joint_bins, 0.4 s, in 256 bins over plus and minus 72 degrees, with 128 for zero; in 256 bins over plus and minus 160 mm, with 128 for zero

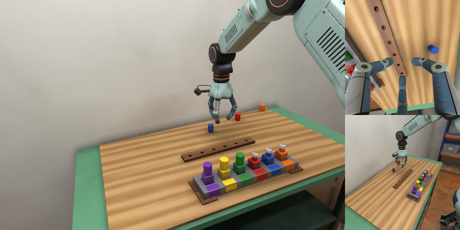R joints 2 39 82 0 55 44, 580 -17 991, 0 0 -100, 70 -72 0, 48, tips 0 -32 146, 27 16 146, -28 16 146. Torso joints 316. Base. Camera -115 401 1376, 87 -27 -42, -33 -94 -6

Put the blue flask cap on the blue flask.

130 162 70 128 152 62 86 128 128 128 128 128 128 128 128 128 128 128 128 128
